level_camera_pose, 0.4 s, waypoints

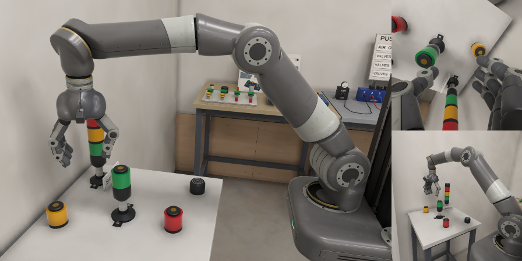R -272 374 717, -3 100 5, -97 -2 -23, 72, tips 0 -49 176, 30 47 178, 0 47 178, -30 47 178. Base. Camera 591, 2 39 92, 100 -4 0
R432593429497600505403498477072t500500500i500500500m500500500r500500500 B500500500

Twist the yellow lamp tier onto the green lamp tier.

R418604427495600504422498437073t500499500i500501500
